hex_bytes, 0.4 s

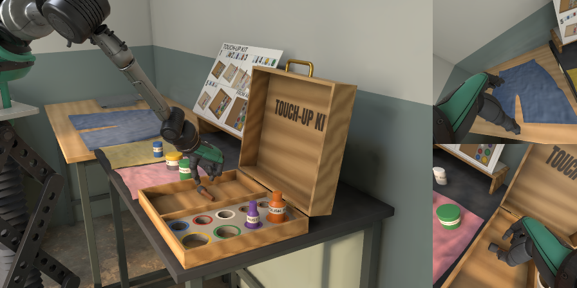R -46 449 1064, -10 97 20, 88 0 47, 14, tips 15 26 125, 15 67 125, 6 44 74, -10 40 66, -22 39 59. L -538 126 1724, 0 100 0, -67 0 -74, 96, tips 15 12 123, 21 -106 124, 4 -106 125, -13 -107 122, -28 -104 102. Base. Camera 509, -1 31 95, 100 3 0

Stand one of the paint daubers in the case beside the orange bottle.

7567EA83283A8F97A9DA7800800800800800800800800800800800800800800800800800800800800800000800800800800800800800800800800800800800800800800800800
